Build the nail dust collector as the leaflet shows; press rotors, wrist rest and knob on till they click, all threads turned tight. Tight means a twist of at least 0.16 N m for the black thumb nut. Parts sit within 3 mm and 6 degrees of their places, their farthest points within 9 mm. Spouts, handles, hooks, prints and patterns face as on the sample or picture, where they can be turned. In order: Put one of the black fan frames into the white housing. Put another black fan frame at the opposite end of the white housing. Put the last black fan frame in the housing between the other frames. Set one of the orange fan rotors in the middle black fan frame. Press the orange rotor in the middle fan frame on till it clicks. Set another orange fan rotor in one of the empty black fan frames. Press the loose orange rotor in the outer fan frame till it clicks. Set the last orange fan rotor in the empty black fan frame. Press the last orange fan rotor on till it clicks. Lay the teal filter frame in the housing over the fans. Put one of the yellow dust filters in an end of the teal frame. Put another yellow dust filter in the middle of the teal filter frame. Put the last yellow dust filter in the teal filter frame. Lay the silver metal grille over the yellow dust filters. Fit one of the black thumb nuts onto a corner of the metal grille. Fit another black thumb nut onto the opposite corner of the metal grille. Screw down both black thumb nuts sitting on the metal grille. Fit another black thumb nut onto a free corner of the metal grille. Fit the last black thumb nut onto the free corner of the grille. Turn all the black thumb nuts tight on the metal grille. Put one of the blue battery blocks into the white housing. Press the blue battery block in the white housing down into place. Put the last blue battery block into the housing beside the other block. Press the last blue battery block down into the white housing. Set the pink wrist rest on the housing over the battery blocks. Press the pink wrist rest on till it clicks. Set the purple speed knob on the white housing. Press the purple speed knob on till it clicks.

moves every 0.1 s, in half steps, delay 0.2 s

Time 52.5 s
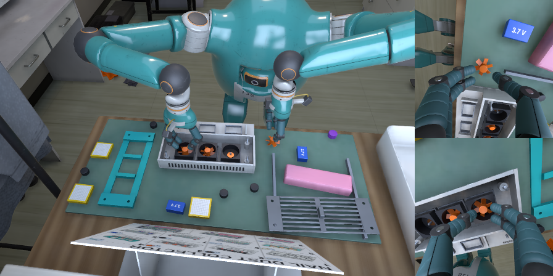C550 R476667382500600499407500536025t500478646i512520647m488521647e416612427 L544667393500600500503500400030t500524645i512477646m488477646e614584385

hold
R493488498500504500500t500493500i500508500m500508500 L500508500t500495500i500505500m500505500
R486478497500510500500t500484500i500517500m500516500 L500518500
R471474492500526500500t500477500i500523500m500523500 L500528500t500495500i500505500m500505500
R454476488501544499500t500474500i500527500m500526500 L500532500t500495500i500505500m500505500
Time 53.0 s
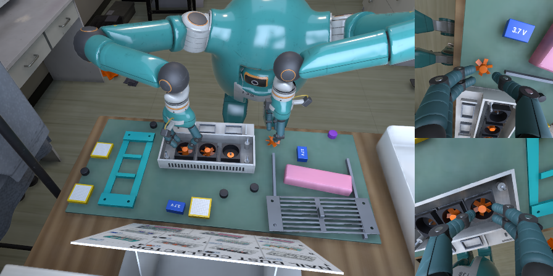C550 R474664382500600499408500539039t500471646i512527647m488527647e416611428 L544669393500600500503500400024t500521645i512480647m488480647e614585384

R441484486501556499500t500478499i500522499m500522499 L500528500499502499500t500495500i500505500m500505500
R436490483500560500500i500514499m500514499 L500518500t500495500i500505500m500505500
R436494483500562500500 L500508500t500495500i500505500m500505500
R436498483500564500500t500498500 Lt500500499m500505500
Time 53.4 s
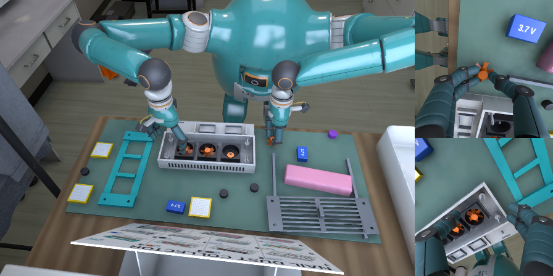C550 R462660379501600499430501571093t500444646i512554647m488554647e413610434 L544674393501600500502500400013t500515646i512485646m488486646e612588382

R434500482500562500500 Lt500500499i500499501m500505500
R433498483500562503500e493492522 Lt500496499i500501500m500502500
R434502484500562503500 Lt500489497i500504499m500505498
R438508483500560500500 Lt500483494i500509497m500509496
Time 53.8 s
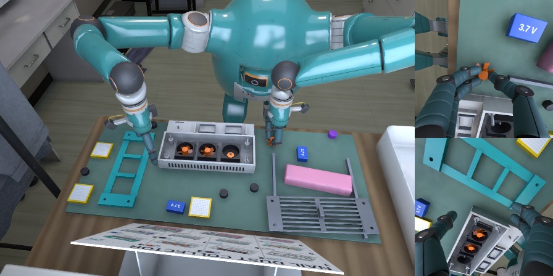C550 R448660375501600500472501596097t500442645i512556646m488556647e411609439 L544674393501600500502500400010t500516645i512488646m488489647e612588382

R445522485500550500500 Lt500482492i500511496m500511495
R458530490500538500500 Li500512495m500511495
R478528493500522500500
R493524498
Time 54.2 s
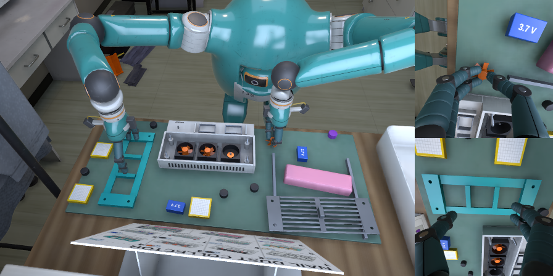C550 R436664372501600499510500599097t500442645i512556646m488556647e410610442 L544675393501600500502500400007t500513645i512488646m488490646e612588382

R500514500
hold
hold
L501486501
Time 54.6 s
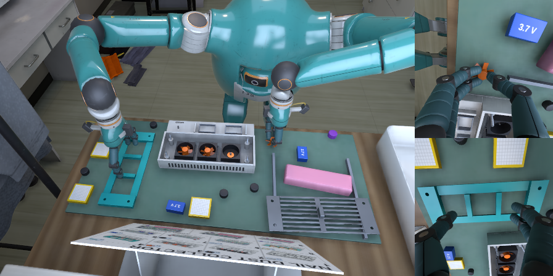C550 R435667372501600499513501599097t500442645i512556646m488556647e409610442 L544675393500600500502500400007t500513645i512488646m488490646e612588382

L499466501
R500500500 L487440495500498503500t500486494i500510496m500509496
L472426487500496503500t500489495i500508497m500507497
L443442476500492500500
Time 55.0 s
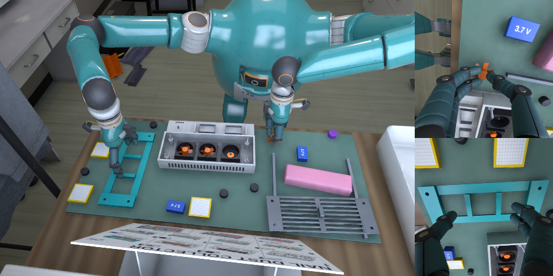C550 R435667372501600499513501599097t500442645i512556646m488556647e410610442 L543667393500600499503499400007t500513645i512488646m488490646e613585384

L412466466501486499500e421488499
L398486460501486499500i500509497
L398500460500486500500t500488495m500509496
L412514466499488501500
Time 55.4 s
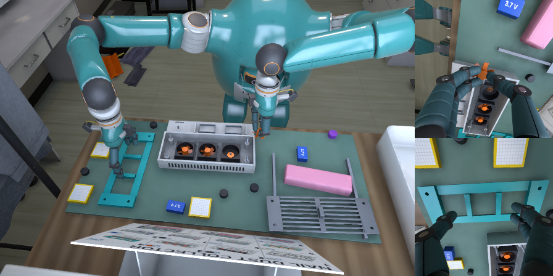C550 R435667372501600499513500599097t500442645i512556646m488556647e410610442 L526658386500600500511500401007t500513645i512487646m488490646e599583384

L429524473499490501500t500487494i500511496m500510496
L458530484499494501500t500485493i500513495m500511495
L485530492
L497518497t500487494i500511496m500510496
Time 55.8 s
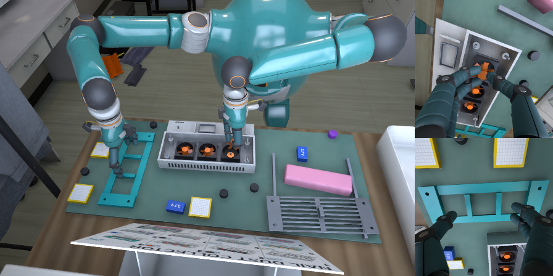C550 R435667372501600499513501599097t500442645i512556646m488556647e410610442 L511663380500600500519500402007t500513645i512487646m488490646e583588383

Lt500489496i500509497m500508497
hold
hold
L503504500
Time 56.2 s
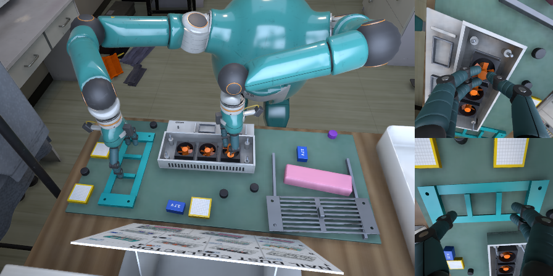C550 R435667372501600499513501599097t500442645i512556646m488556647e410610442 L510665380500600500519500402007t500513646i512487646m488490646e583589383

L504510499
L503512500500498500500
L500512500
L499512501
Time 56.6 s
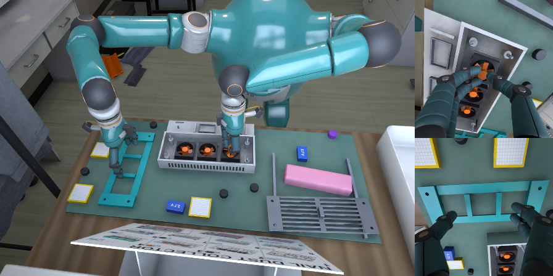C550 R435667372501600499513501599097t500442645i512556646m488556647e409610442 L511667380500600500519500402007t500513646i512487646m488490646e583590382

L500514500
L500512500
L500510500
hold
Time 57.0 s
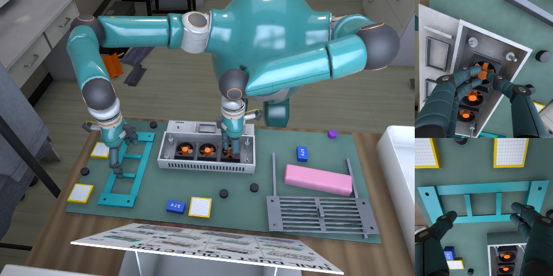C550 R435667372501600499513501599097t500442645i512556646m488556647e409610442 L511670380500600500520500402007t500513646i512487646m488490646e583591382

hold
hold
Lt500494498i500505499m500504499
L500498500t500501500i500501500m500501500
Lt500502500i500499500m500499500
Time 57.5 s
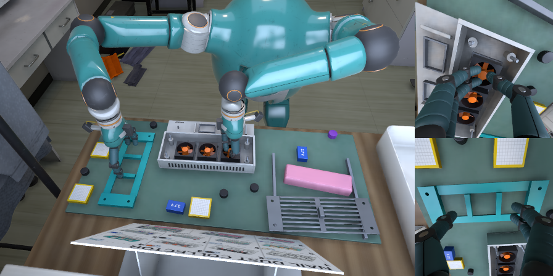C550 R435667372501600499513501599097t500442645i512556646m488556647e409610442 L511670380500600500520500402008t500513646i512487646m488490646e583591382

L500498500t500503500i500497500m500497500
L500498500t500503500i500495500m500496500
L500498500t500505500i500493500m500493500
L501496501t500505500i500493500m500493500
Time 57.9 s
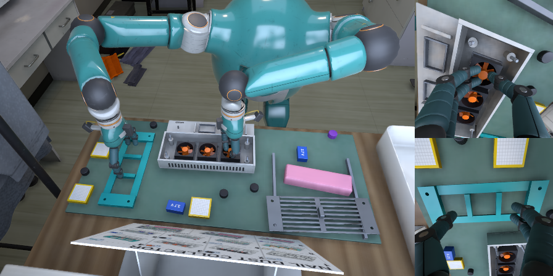C550 R435667372501600499513501599097t500442645i512556646m488556647e410610442 L511670380500600500520500402012t500516646i512486647m488488647e583591382

L500494503i500496500m500495500
L500492506t500505500i500496501
L498492504t500501500i500500501m500499500
L500494503t500499500i500501500
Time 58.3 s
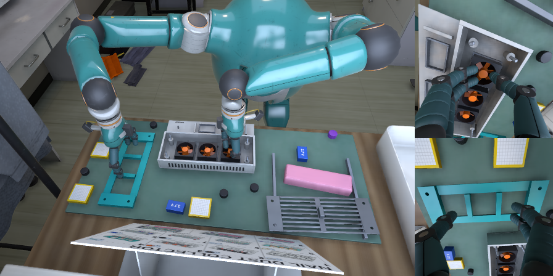C550 R435667372501600499513501599097t500442645i512556646m488556647e410610442 L511669380500600500520500402022t500520646i512480646m488481647e583591382

hold
L500500500
hold
Lt500495500i500504500m500504500
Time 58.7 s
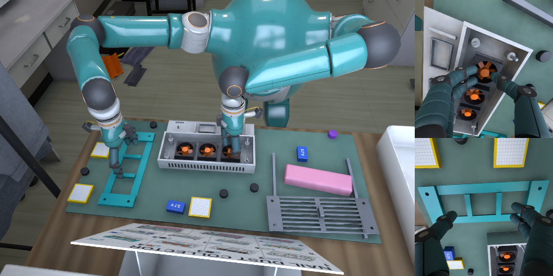C550 R435667372501600499513501599097t500442645i512556646m488556647e410610442 L511668381500600500520500402022t500520646i512481647m488481647e583590382

Li500505500m500505500
Lt500495500i500505500m500505500
Lt500495500i500505500m500505500
Lt500495500i500505500m500505500
Lt500495500i500505500m500505500
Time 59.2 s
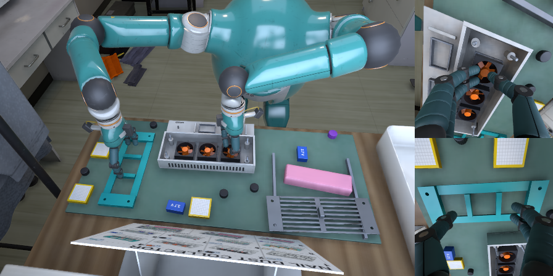C550 R435667372501600499513501599097t500442645i512556646m488556647e410610442 L511668381500600500520500402011t500514646i512486647m488486647e583590382

Lt500495500i500505500m500505500
Lt500495500i500505500m500505500
Lt500496500i500505500m500505500
Lt500497499i500503499m500503499
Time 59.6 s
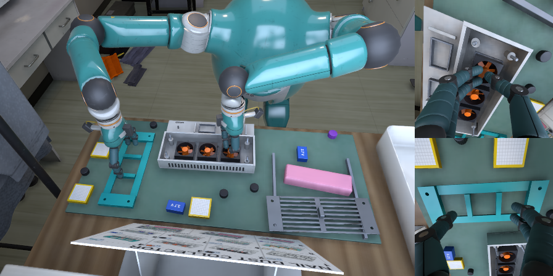C550 R435667372501600499513501599097t500442645i512556646m488556647e410610442 L511668381500600500520500402000t500508646i512492647m488492647e583590382

Lt500487494i500510496m500510496
L500508500t500478487i500517491m500518491
L499514499t500476485i500519490m500519490
L499518499t500484490i500513493m500513493
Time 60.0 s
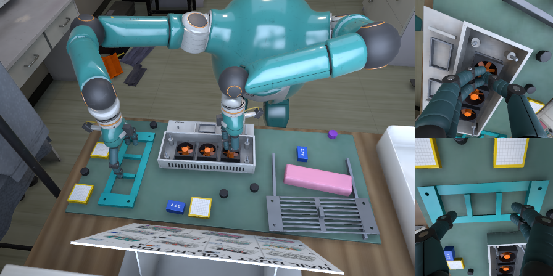C550 R435667372501600499513501599097t500442645i512556646m488556647e410610442 L511669381500600500520500402000t500502644i512497645m488497646e583590382

L500522500t500484491m500513494
L500528500t500476483i500519489m500519489
L500532500
L500536500
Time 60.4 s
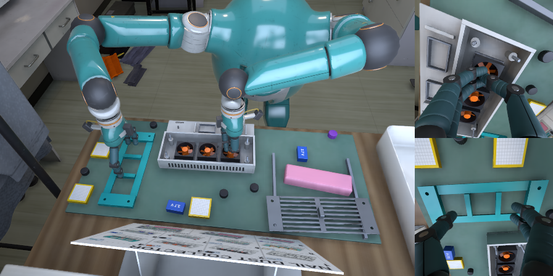C550 R435667372501600499513501599097t500442645i512556646m488556647e410610442 L511670381499600499520499402000t500500643i512498644m488498645e583591382

L500536497t500478485
Li500518491
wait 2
L502516496t500482489i500514493m500514493
L502498496t500498497i500501499m500501499
L500490497t500517503i500485503m500485503
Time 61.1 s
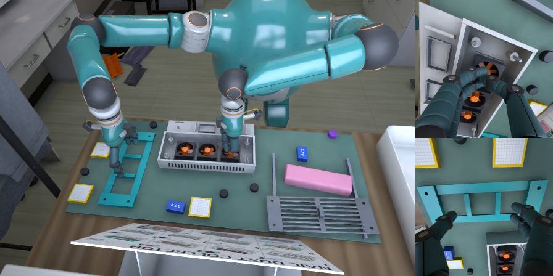C550 R435667372501600499513501599097t500442645i512556646m488556647e409611442 L510670381499600499520499402000t500499641i512499643m488500643e583591382

L500486500t500523504i500481503m500480503
L501486501
L500490500i500490501
Lt500504500m500496500
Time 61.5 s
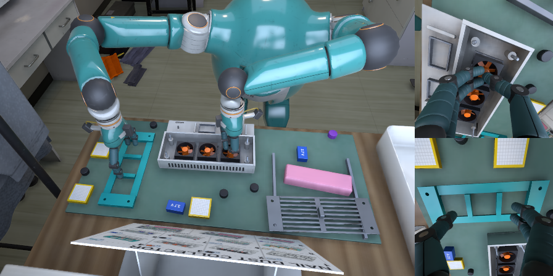C550 R435667372501600499513501599097t500442645i512556646m488556647e409610442 L511668381500600500520500402013t500515645i512485646m488485646e583590382

hold
hold
hold
R500510500t500506500i500495500m500496500 L504488496500502500500e504488504
R500522500t500507500m500495500 L513474488500508500500
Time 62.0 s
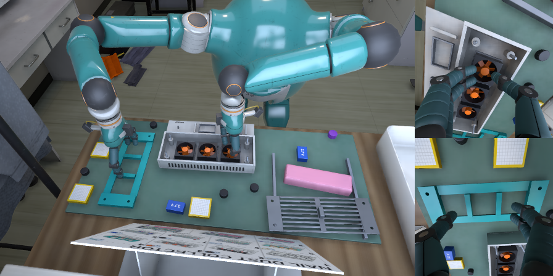C550 R435667372501600499513501599097t500442645i512556646m488556647e409610442 L510667381500600500520500402026t500522645i512479647m488479647e583590382

R500532500i500494500m500495500 L530470473500524500500
R500538500t500502500i500494500m500495500 L547476457500540500500
R500532500499500501500t500501500i500494500m500495500 L558484445500554500500
R500520500t500501500i500494500m500495500 L562490443500562500500
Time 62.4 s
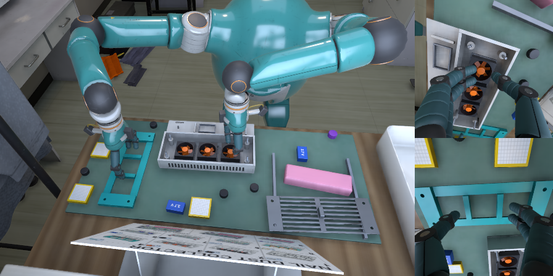C550 R435672372501600499513500599086t500448645i512551646m488552646e409612442 L515662377500600500507500400026t500522645i512479647m488479647e590588382

R500510500t500503500i500495500m500495500 L563494442500566500500
Rt500504500i500494500m500495500 L563496442499568499500
R499502499t500504500i500499500m500495500 L564496439499568499500
Rt500499500m500494500 L562496440501566499500
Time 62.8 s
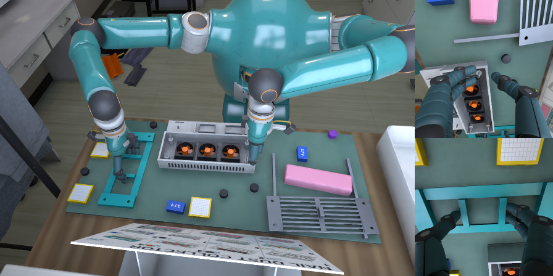C550 R435676372500600499513501599080t500450645i512546646m488547646e409612442 L529660364499600500461500408026t500522645i512479647m488479647e604593379

L562496440500566500500
Rt500506500i500495500 L561496442499566499500e540512502
Rt500520498i500485499m500486499 L562496443499566499500e535510503
Rt500531495i500476497m500477497 L563496442500568500500e534514502
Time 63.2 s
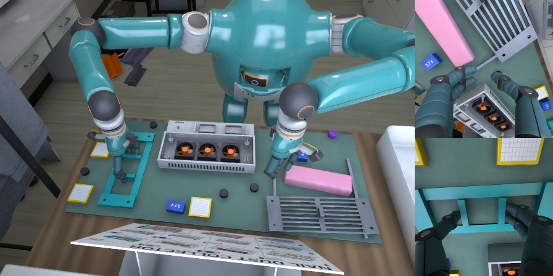C550 R435676372500600499513501599079t500450645i512546646m488545646e409613442 L543659351499600500421500439026t500522645i512479647m488479647e613597378

Rt500532494i500473496m500474496 L562500440500568500500
Rt500533494i500471496m500471496 L559506443499564499500
L553520451499550499500
L543532461500534500500
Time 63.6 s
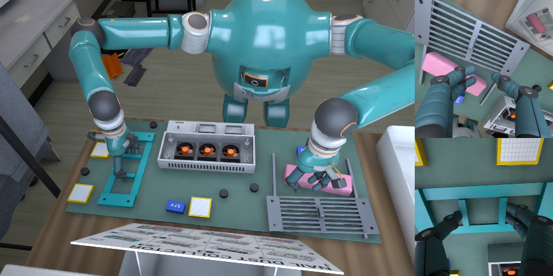C550 R435676372500600499513501599074t500454645i512545646m488545646e409613442 L557658338500600500401500484026t500522645i512479647m488479647e620601378

L524536476500518500500
L508528490
L500516500
hold
